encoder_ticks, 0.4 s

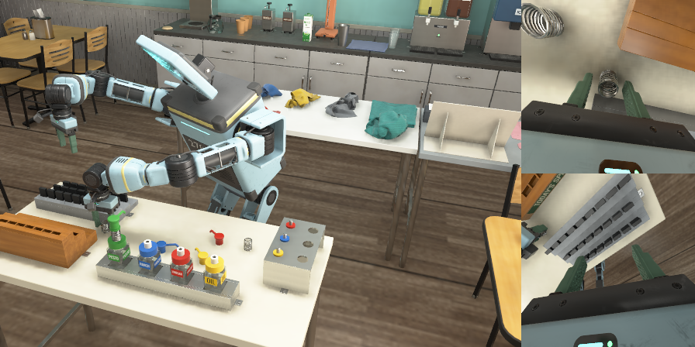R joints 137 48 -97 89 105 -100 41, 531 -302 252, 0 0 -100, 1 -100 0, 75. L joints 112 -5 -100 56 -87 81 -92, 562 -52 29, 0 1 -100, 46 -89 -1, 50. Torso joints 426. Base. Camera 1230 1304 1049, -65 -58 -49, -68 74 3
3606,2596,945,3064,3239,913,2513,75,3318,1996,911,2684,1058,2965,998,50,426,0,0,2048

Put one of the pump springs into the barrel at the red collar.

3606,2596,945,3064,3239,913,2513,75,3319,1996,911,2684,1058,2967,998,26,426,0,0,2048
